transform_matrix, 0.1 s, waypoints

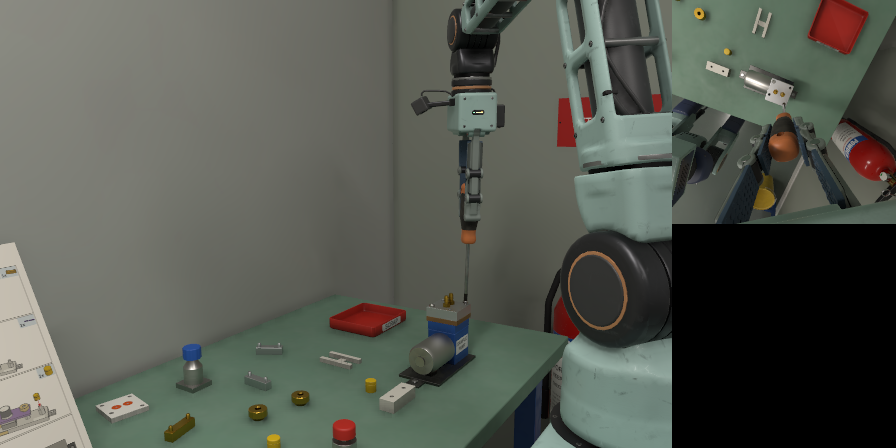R 343 -313 267, 1 -1 -100, 61 -80 1, 30. Base. Camera -69 605 402, 59 -79 -16, -80 -60 -2
matrix: 0.795 0.606 0.006 0.343 0.606 -0.795 -0.008 -0.313 0.000 0.010 -1.000 0.267; gripper: 0.030
base: 0.000 0.000 0.000

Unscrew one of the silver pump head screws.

matrix: 0.378 0.926 0.001 0.344 0.926 -0.378 -0.001 -0.315 -0.001 0.001 -1.000 0.263; gripper: 0.021
base: 0.000 0.001 -0.001
